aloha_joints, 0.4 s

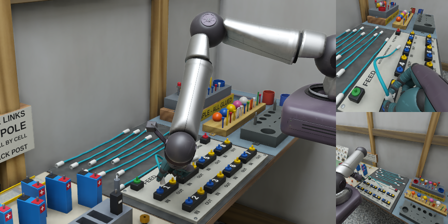R joints -21 82 45 92 85 -90 32, 439 253 87, 53 1 -85, 2 -100 0, 3, tips 15 34 124, 16 60 126, 7 44 65, -10 43 57, -21 42 52. Torso joints 892. Base. Camera -197 1218 714, 51 -79 -35, -83 -55 3
[-0.369, 1.434, 0.781, 1.609, 1.476, -1.579, 0.561, 0.04, 0.015, 0.034, 0.124, 0.016, 0.060, 0.126, 0.007, 0.044, 0.065, -0.010, 0.043, 0.057, -0.021, 0.042, 0.052, 0.892, 0.000, 0.000, 0.000]

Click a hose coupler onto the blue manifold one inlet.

[-0.369, 1.434, 0.780, 1.610, 1.476, -1.579, 0.561, 0.00, 0.016, 0.041, 0.122, 0.017, 0.053, 0.124, 0.007, 0.044, 0.065, -0.010, 0.043, 0.057, -0.021, 0.041, 0.052, 0.892, 0.000, 0.000, 0.000]
